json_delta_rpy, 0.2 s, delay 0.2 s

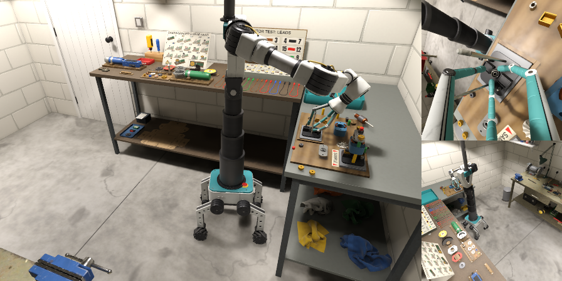R 428 -124 904, -56 15 -82, 79 -22 -58, 33, tips 0 -23 199, 20 11 200, -20 12 199. Base. Camera 22 -1445 1658, -9 83 -54, 100 9 -2

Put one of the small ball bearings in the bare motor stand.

{"arm": {"grip": 0.07, "thumb": {"thumb_x": 0.0, "thumb_y": 3.0, "thumb_z": 0.0}, "index": {"index_x": -0.1, "index_y": 0.0, "index_z": -0.9}, "middle": {"middle_x": 3.3, "middle_y": -2.2, "middle_z": 0.0}}}
